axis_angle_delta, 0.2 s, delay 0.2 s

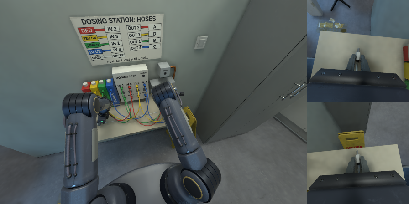R 559 -370 17, -1 -50 -87, -100 2 0, 16. L 561 280 16, 0 50 -87, 100 1 0, 16. Base. Camera 51 -20 707, 66 -17 -73, -25 -97 0

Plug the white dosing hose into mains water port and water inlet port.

right position: -1.0 0.3 5.2; rotation: 0.18 -0.03 0.98 2.6; gripper: 0.0
left position: -1.1 -0.5 5.4; rotation: 0.08 0.02 -1.00 1.7; gripper: 0.0
base: 0.0 0.0 0.0
